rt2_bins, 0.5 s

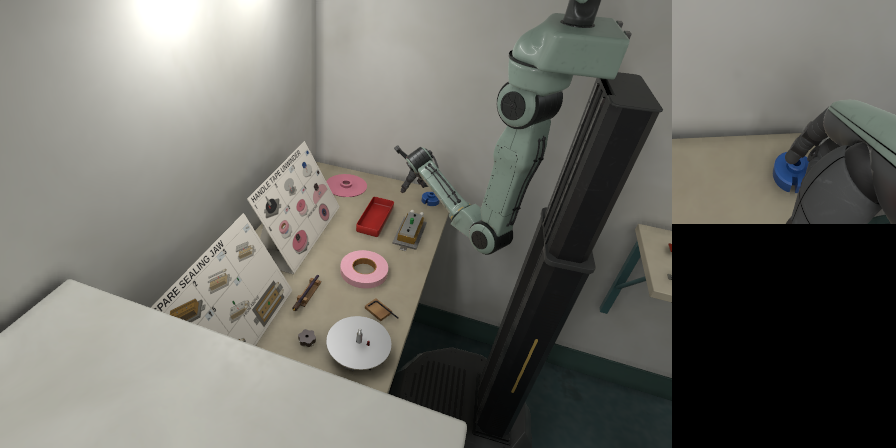R 354 -371 121, 33 -25 -91, -57 -82 2, 59, tips 19 3 149, 19 110 150, 8 52 90, -13 48 80. Camera 220 1140 1052, 22 -76 -61, -95 -30 3

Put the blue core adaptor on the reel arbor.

0 68 87 91 117 106 99 125 128 128 128 128 128 128 128 128 128 128 128 128
